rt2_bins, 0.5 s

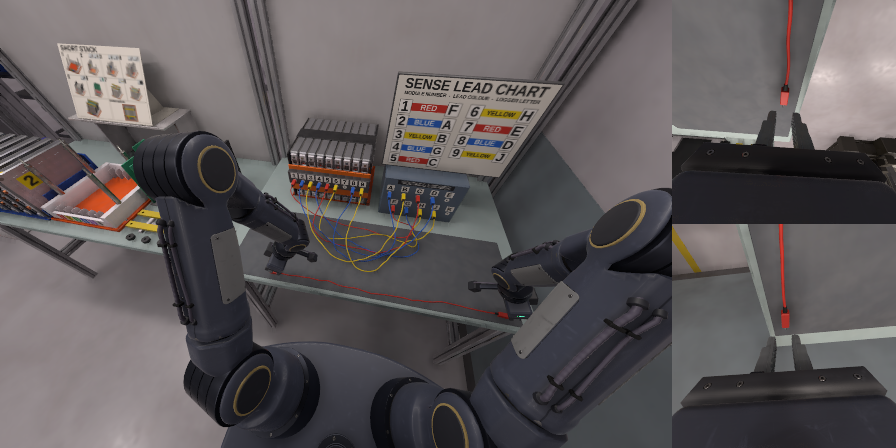R 371 -444 58, 0 -48 -88, 100 0 0, 22. L 373 299 58, 1 48 -88, -100 0 -1, 22. Base. Camera 48 15 718, 63 13 -77, 20 -98 0

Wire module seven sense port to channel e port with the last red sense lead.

0 132 128 99 126 129 118 205 129 129 100 129 130 128 205 128 128 128
